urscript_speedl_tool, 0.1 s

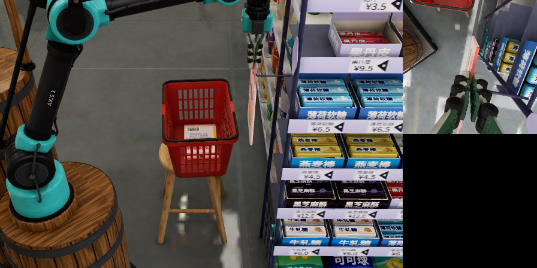R 152 719 1213, 0 100 0, 100 0 -3, 2. Camera 1826, 0 63 77, 100 1 0

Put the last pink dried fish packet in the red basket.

speedl(in_tool([-0.001, -0.086, -0.020, 0.00, 0.00, 0.00]), a=5)
rq_move(255)
